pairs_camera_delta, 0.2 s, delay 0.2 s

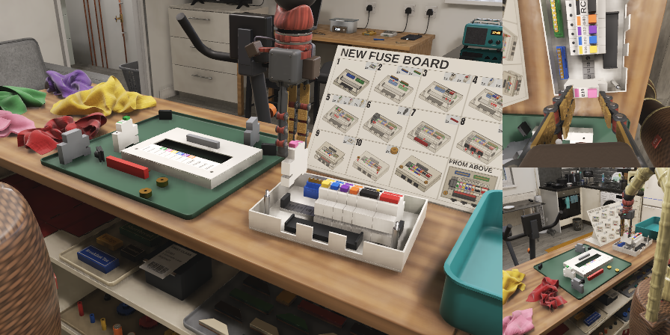R 72 -49 916, 0 91 42, -49 36 -79, 44. Base. Camera 480, 0 -91 -42

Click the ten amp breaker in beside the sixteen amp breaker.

position x=+39 y=+46 z=-15 rotation rx=-0.4 ry=-0.5 rz=-0.8 grip=-14 | base forward=+0 left=+0 turn_left=+0.0
